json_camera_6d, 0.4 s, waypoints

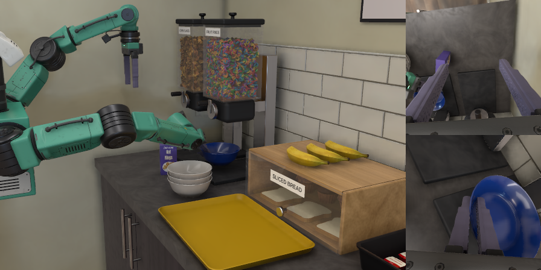R 7 60 1571, 35 38 86, 91 -35 -22, 9. L -248 -183 1583, 0 97 25, -43 -22 87, 80. Camera 522, 0 -97 -25
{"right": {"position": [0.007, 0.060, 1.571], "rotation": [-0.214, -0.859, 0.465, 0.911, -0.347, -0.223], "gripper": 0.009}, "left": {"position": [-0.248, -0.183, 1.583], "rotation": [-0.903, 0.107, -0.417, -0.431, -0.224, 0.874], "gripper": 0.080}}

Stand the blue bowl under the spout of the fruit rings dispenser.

{"right": {"position": [0.046, 0.071, 1.597], "rotation": [-0.157, -0.856, 0.493, 0.888, -0.340, -0.308], "gripper": 0.000}, "left": {"position": [-0.249, -0.183, 1.583], "rotation": [-0.903, 0.108, -0.417, -0.431, -0.223, 0.875], "gripper": 0.080}}
